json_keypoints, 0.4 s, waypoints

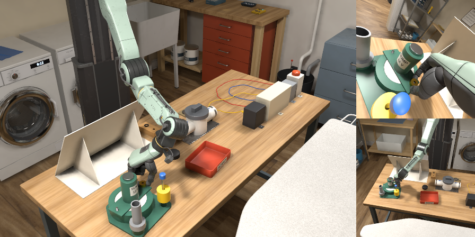R 606 -135 922, 1 0 -100, -60 -80 0, 9, tips 16 37 148, 23 75 151, 8 54 84, -14 50 74. Base. Camera 1539 -531 1819, -73 43 -53, 51 86 -1
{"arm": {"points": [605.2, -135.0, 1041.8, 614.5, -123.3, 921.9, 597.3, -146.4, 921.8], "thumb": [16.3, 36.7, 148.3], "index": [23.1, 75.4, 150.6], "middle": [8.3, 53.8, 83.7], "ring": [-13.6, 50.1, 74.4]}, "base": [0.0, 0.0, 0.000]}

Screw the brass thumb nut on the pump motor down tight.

{"arm": {"points": [605.6, -134.5, 1042.5, 616.9, -119.9, 922.6, 595.5, -148.6, 922.4], "thumb": [21.0, 31.1, 148.5], "index": [19.9, 80.0, 150.7], "middle": [8.3, 53.7, 82.9], "ring": [-13.6, 50.1, 74.5]}}
